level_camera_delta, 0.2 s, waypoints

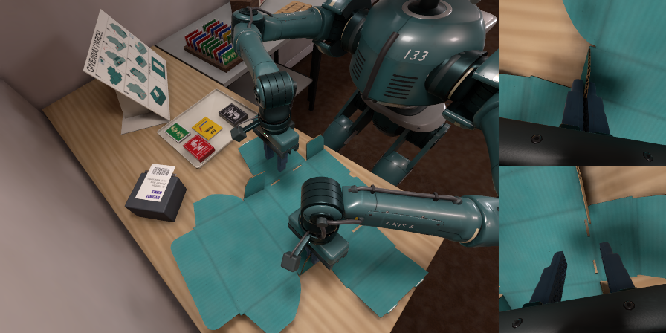R 7 500 345, -2 100 -8, -57 5 82, 40. L 76 552 119, 2 98 -18, -59 16 79, 2. Base. Camera 617, -10 83 55, 99 12 0

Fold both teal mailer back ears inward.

R545499534500501505498 L511497507487500520498 B500500500
